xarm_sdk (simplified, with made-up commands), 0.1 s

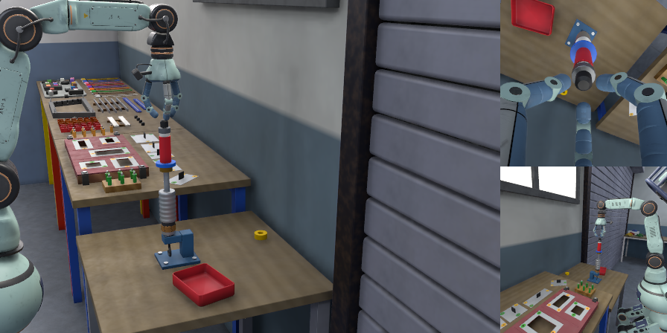R 398 -81 445, -1 0 -100, 26 97 0, 33, tips 0 -25 146, 21 12 146, -22 12 146. Base. Camera -319 -1431 753, 57 77 -29, 80 -60 0
arm.set_servo_cartesian([398.2, -80.6, 444.5, -180.0, -0.5, 165.1])
arm.set_gripper_position(197)
arm.move_thumb(0.0, -24.6, 146.4)
arm.move_index(20.7, 12.3, 146.3)
arm.move_middle(-21.5, 12.3, 146.3)
base.move(0.0, 0.0, 0.0)

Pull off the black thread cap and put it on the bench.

arm.set_servo_cartesian([397.4, -80.6, 426.8, -180.0, -0.4, 165.1])
arm.move_thumb(0.0, -24.3, 145.8)
arm.move_index(21.0, 12.6, 146.4)
arm.move_middle(-20.9, 12.6, 146.4)
